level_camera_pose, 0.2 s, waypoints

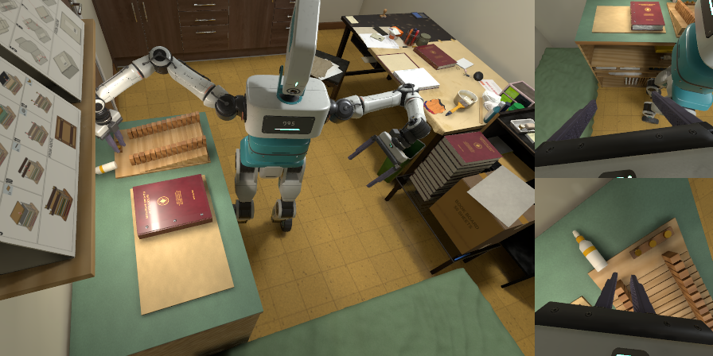R -544 1053 888, 7 100 4, 38 -6 92, 30. L 482 893 722, -57 80 -18, -43 -10 90, 128. Base. Camera 1151, 9 80 59, 99 -12 0
R364763472507600504538494592030 L620723430443580482457490590128 B500500500

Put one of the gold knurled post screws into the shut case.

R357767481502600501539499592030
